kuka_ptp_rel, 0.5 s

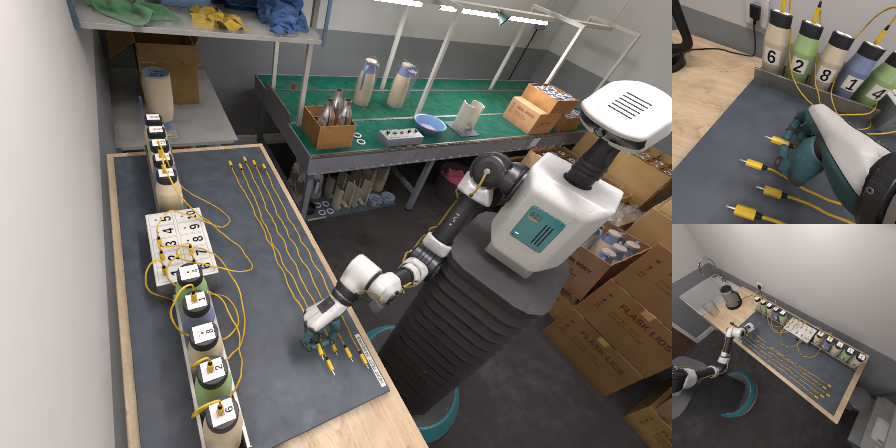R joints 19 0 98 1 -70 31, 577 -212 62, 23 32 -92, 91 -40 9, 0, tips 18 37 105, 18 58 107, 7 45 62, -10 42 56, -22 42 51. Torso joints 427. Base. Camera 947 -38 870, -62 -39 -68, -67 71 21

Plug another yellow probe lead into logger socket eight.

PTP_REL {A1 3.64, A2 0.97, A3 0.13, A4 -3.68, A5 2.67, A6 -26.59}
